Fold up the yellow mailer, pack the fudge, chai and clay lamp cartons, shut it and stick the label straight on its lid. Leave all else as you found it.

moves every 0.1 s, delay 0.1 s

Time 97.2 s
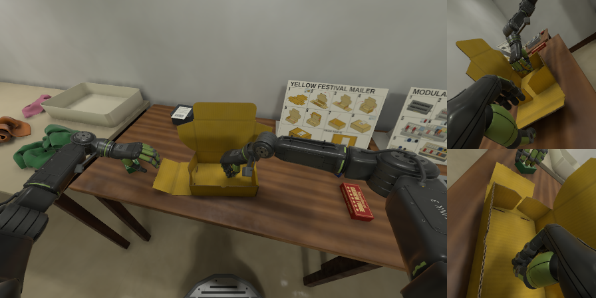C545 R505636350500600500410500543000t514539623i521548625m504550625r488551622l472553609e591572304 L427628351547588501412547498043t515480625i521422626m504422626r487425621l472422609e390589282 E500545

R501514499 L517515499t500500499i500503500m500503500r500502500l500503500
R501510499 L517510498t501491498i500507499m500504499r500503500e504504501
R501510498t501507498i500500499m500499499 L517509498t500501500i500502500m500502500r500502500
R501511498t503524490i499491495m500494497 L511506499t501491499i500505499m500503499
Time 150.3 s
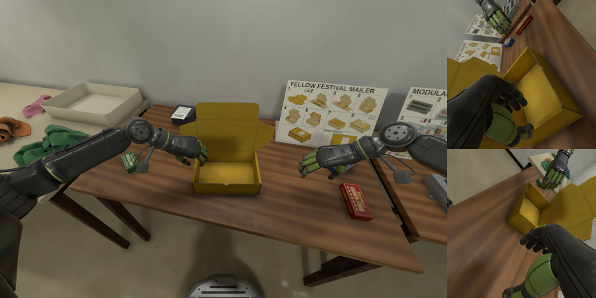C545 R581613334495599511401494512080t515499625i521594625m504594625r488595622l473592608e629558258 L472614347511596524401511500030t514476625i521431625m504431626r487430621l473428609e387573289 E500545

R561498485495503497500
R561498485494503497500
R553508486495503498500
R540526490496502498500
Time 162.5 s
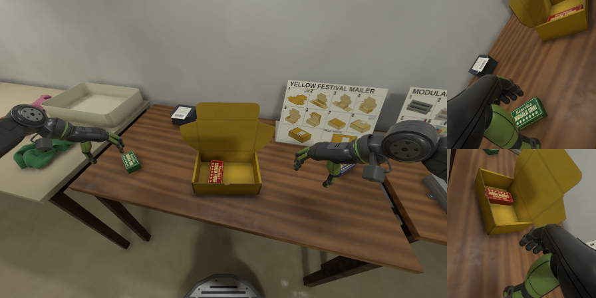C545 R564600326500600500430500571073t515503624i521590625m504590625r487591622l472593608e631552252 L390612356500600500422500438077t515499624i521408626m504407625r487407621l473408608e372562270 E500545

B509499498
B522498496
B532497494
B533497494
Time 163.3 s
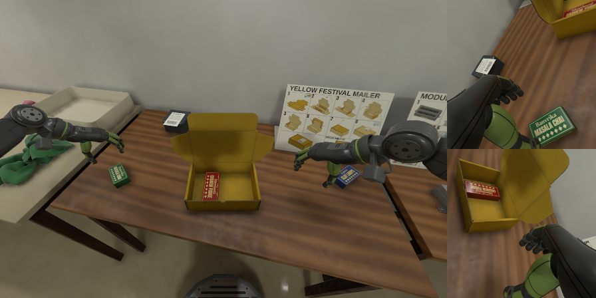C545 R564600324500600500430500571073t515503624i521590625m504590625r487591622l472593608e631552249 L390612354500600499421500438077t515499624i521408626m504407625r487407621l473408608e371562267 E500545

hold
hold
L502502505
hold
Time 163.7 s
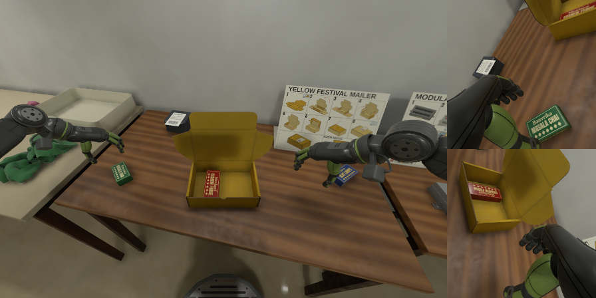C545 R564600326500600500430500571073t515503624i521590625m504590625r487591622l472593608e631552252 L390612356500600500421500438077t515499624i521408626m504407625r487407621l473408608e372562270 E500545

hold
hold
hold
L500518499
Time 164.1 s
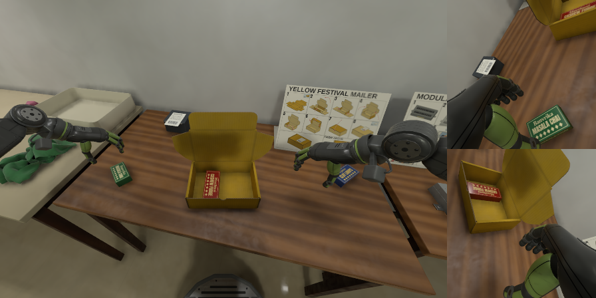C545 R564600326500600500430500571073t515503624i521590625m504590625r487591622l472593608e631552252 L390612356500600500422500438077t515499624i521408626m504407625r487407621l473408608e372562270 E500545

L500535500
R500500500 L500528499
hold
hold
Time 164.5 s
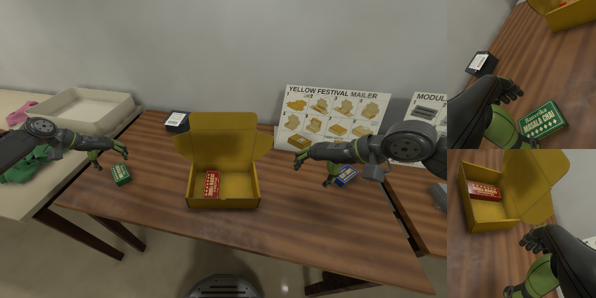C545 R564600326500600500430500571073t515503624i521590625m504590625r487591622l472593608e631552252 L390622356500600500422500438077t515499624i521408626m504407625r487407621l473408608e372566270 E500545

hold
L500513499t500495500i500504500m500505500r500505500l500504501
L500527500500501500500
L500530500i500504500m500505500r500505500
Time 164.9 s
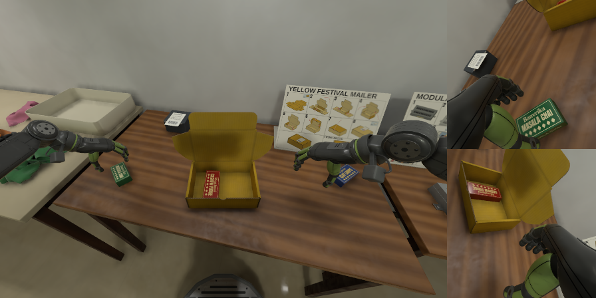C545 R564600326500600500430500571073t515503624i521590625m504590625r487591622l472593608e631552252 L390628356500600500421500439070t515496624i521411626m504411625r487411621l473411608e373568271 E500545

L500525500t500499500i499500500m500501500r500503500
L500523499t500488500i500506500m500503500
L500521498t499498500i500503500m500502500
L501513499t500485499i500508500m500505500
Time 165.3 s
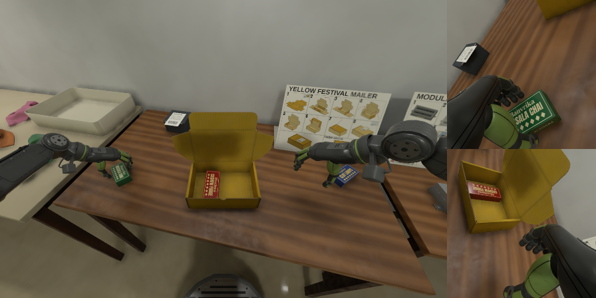C545 R564600326500600500430500571073t515503624i521590625m504590625r487591622l472593608e631552252 L390637356500600500421500439061t515489625i521414626m504413625r487413621l473412609e375572272 E500545

Lt500504500i500499500m500501500
hold
Lt500508500m500498500
L500499499t500497500i500504500m500505500r500505500l500507501
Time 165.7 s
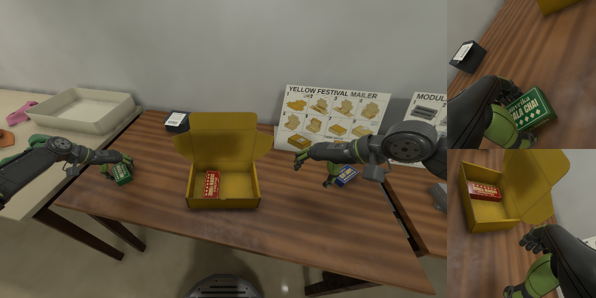C545 R564600326500600500430500571073t515503624i521590625m504590625r487591622l472593608e631552252 L390640356500600500421500439062t515491625i521415626m504415625r487413621l473412609e375573272 E500545

Lt500496500m500505500
Lm500505500r500505500
Lt500496500i500505500m500505500r500505500l500504500
Li500505500m500505500r500505500
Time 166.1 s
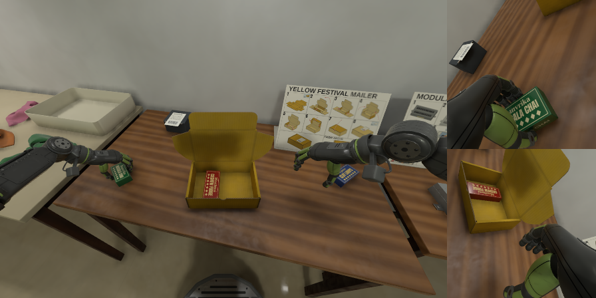C545 R564600326500600500430500571073t515503624i521590625m504590625r487591622l472593608e631552252 L390640356500600500421500439054t515488625i521419626m504419625r487419621l473418610e375573272 E500545

Lt500501500i500505500m500499500r500505500l500503500
Lt500495500i500501500m500500499r500504500l499503500
Lt500489498i500503499m500501499r500501500
Lt500483498i500505499m500504499
Lr500501500
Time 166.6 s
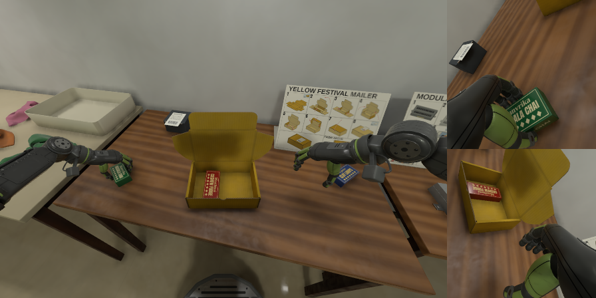C545 R564600326500600500430500571073t515503624i521590625m504590625r487591622l472593608e631552252 L390640356500600500421500439051t516487624i521421625m504421625r487422622l472423610e375573272 E500545

Lt500485498i500509499m500505500l501500500
Lt499485498
L500498499
L500494499i500508499
L500489499
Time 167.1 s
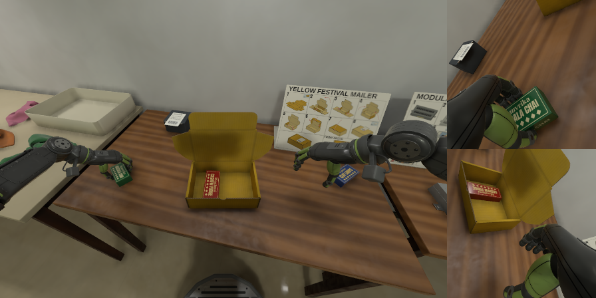C545 R564600326500600500430500571073t515503624i521590625m504590625r487591622l472593608e631552252 L390640356500600500421500439050t516486624i521421625m504421625r487422622l473422609e375573272 E500545

L500481499e496489498
L500473499
L501463499
L501459499
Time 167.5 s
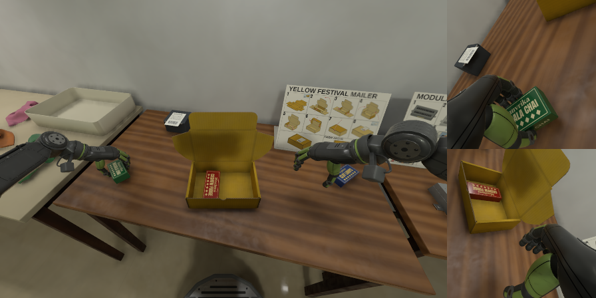C545 R564600326500600500430500571073t515503624i521590625m504590625r487591622l472593608e631552252 L390633356500600500421500439050t516486624i521421625m504421625r487422622l473422609e374569271 E500545

L500471499
hold
Lm500505499r501503499l499500500
hold
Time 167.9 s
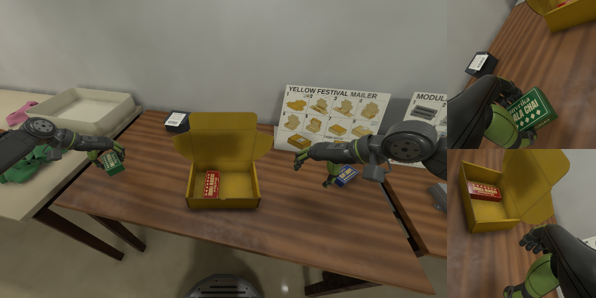C545 R564600326500600500430500571073t515503624i521590625m504590625r487591622l472593608e631552252 L390622356500600500421500439050t516486624i521421625m504421625r487422622l473422609e372566270 E500545

hold
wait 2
L501499500
hold
hold
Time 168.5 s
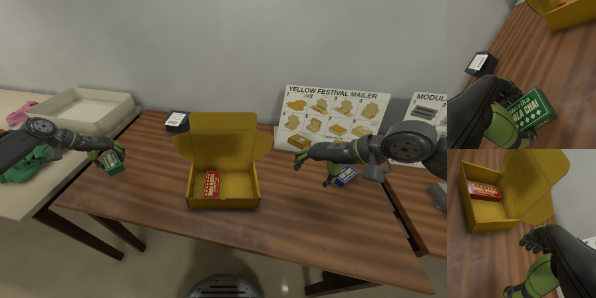C545 R564600326500600500430500571073t515503624i521590625m504590625r487591622l472593608e631552252 L390622356500600500421500439050t516486624i521421625m504422625r488422621l472422609e373566270 E500545

hold
L525496489501504501500
L550494480501507501500
L561493475500508500500
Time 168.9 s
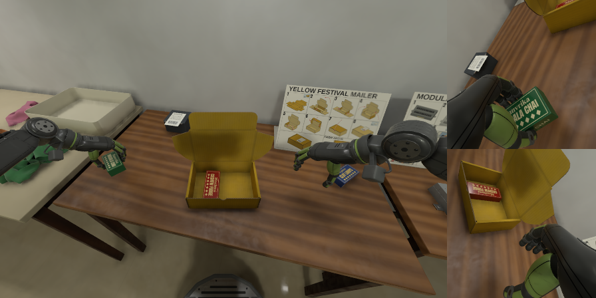C545 R564600326500600500430500571073t515503624i521590625m504590625r487591622l472593608e631552252 L397621353500600500419500442050t516486624i521421625m504422625r488422621l472422609e371565267 E500545

L561493476500508500500e497495495
L560493477500508500500
L560493477500508500500
L560494477500508500500
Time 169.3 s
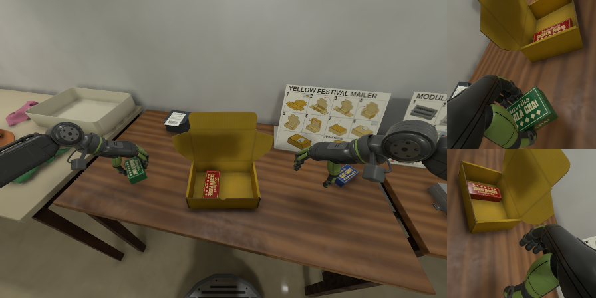C545 R564600326500600500430500571073t515503624i521590625m504590625r487591622l472593608e631552252 L423619343500600500412500452050t516486624i521421625m504422625r488422621l472422609e371564267 E500545

L560493477500508500500
L561493481500509499500
L562493485500509499500e518507530
L563492490500509500500e524505537
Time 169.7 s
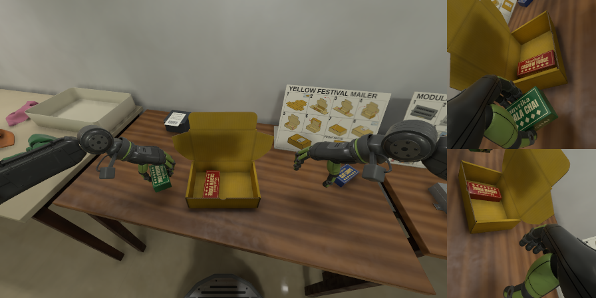C545 R564600326500600500430500571073t515503624i521590625m504590625r487591622l472593608e631552252 L450617334500600500407500464050t516486624i521421625m504422625r488422621l472422609e376567276 E500545

L563492495500510500500e530505541
L564492499500510499500
L564491503500510499500
L563491505500511500500
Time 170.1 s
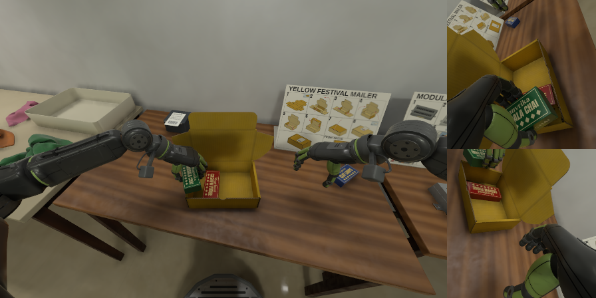C545 R564600326500600500430500571073t515503624i521590625m504590625r487591622l472593608e630552252 L477614333500600500402500478050t516486624i521421625m504422625r488422621l472422609e392570295 E500545

L562493506500511500500
L557500506500510500500
L549508506500508499500e545504521
L529522505501505499500
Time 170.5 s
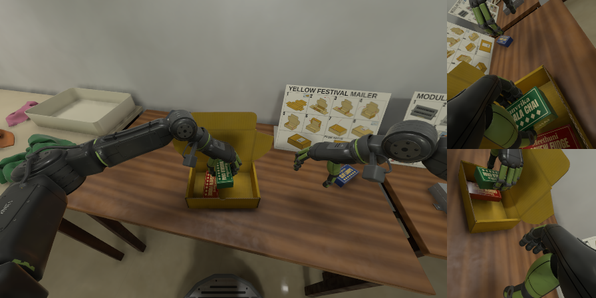C545 R564600326500600500430500571073t515503624i521590625m504590625r487591622l472593608e630552252 L503613336499600499400499494050t516486624i521421625m504422625r488422621l472422609e413571308 E500545

L510533503
L500537502
L497534502t499485498r500501500
L498530502
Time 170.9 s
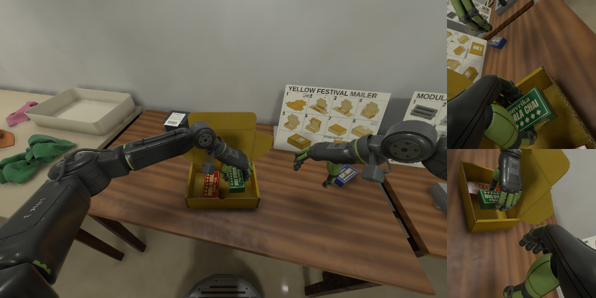C545 R564600326500600500430500571073t515503624i521590625m504590625r487591622l472593608e630552252 L508627338500600500400500496050t516486624i521421625m504422625r488422621l472422609e417579307 E500545

L500525501
L500519500
L499513499
L498506499
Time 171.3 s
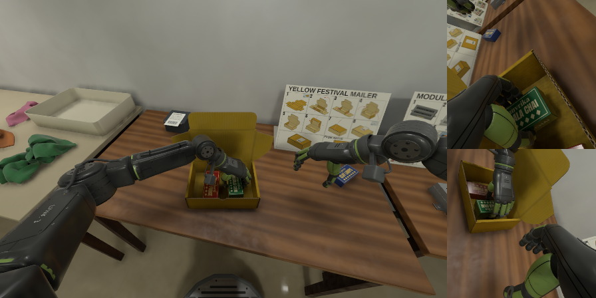C545 R564600326500600500430500571073t515503624i521590625m504590625r487591622l472593608e630552252 L509638338500600500400500496050t515486624i521421625m504422625r488422622l472422609e418583305 E500545

hold
hold
Lm501506498r500502500
hold
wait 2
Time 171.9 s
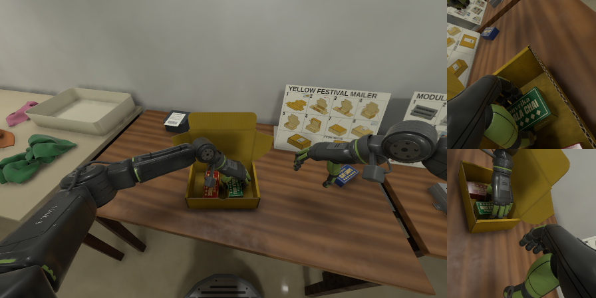C545 R564600326500600500430500571073t515503624i521590625m504590625r487591622l472593608e630552252 L508639338500600500400500496050t515486624i521422625m505422625r487422622l472422609e418584305 E500545

L498498499
hold
hold
hold
R521503509500503500500t500499500i500502500m500502500r500502500l500501500 L499499499t500493500i500504500m500503500r500501500
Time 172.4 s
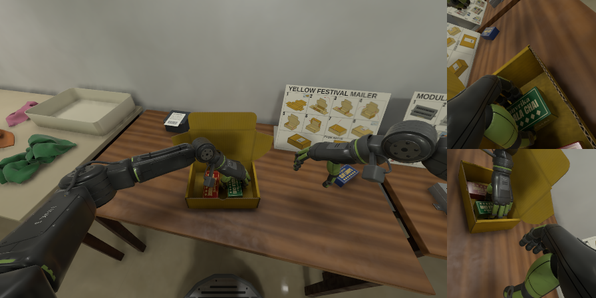C545 R564600326500600500430500571073t515503624i521590625m504590625r487591622l472593608e630552252 L508639338500600500400500496050t515486624i521422625m505422625r487422622l472422609e418584305 E500545

R542508519500505500500 Lt500501500i500501500m500501500r500501500
R552510523500506500500 Lt500502500i500498500m500498500r500498500l500498500
R552509523500506500500 L500498500t500503500i500495500m500496500r500495500l500495500
R551509523500506499500 L499493499t500508500i500490500m500490500r500489500l500489500
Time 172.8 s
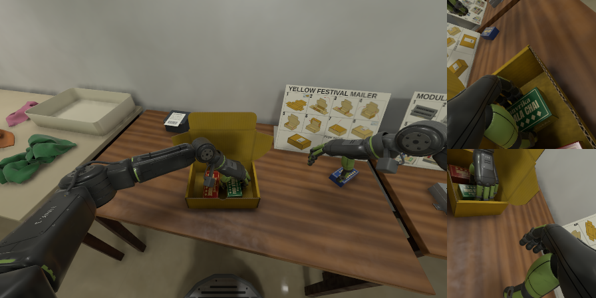C545 R582604334499600500435500576075t515502624i521592625m504592625r487593622l472594607e631553249 L508639338500600500400500496054t515489625i521420625m505421625r487421622l472421609e418584305 E500545

R550509523501506499500 L499486499l501492500
R550509523501506499500 L499475499t500505500e497485505
R550509523500507499500 L499465499t500501500l500497499
R550510522500507500500 L499456499t500499500
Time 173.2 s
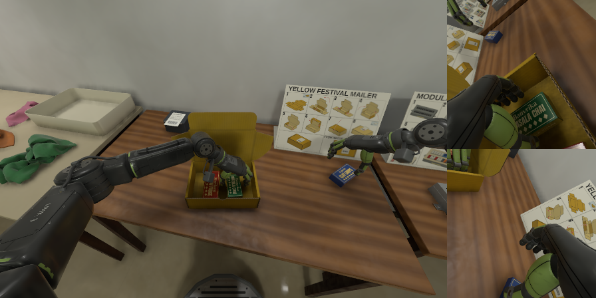C545 R607609346500600500443500582075t515502624i521592625m504592625r487593622l472594608e630554253 L508629338500600501400500496070t515496625i521411625m505411625r487411622l473411609e417578307 E500545

R548512521501506500500 L495454498500499500500l500498499
R536524516501504499500 L475465496500493500500
R523535510500503499500e494509517 L452479493500487500500
R509525504e496505511 L441487491499484500500
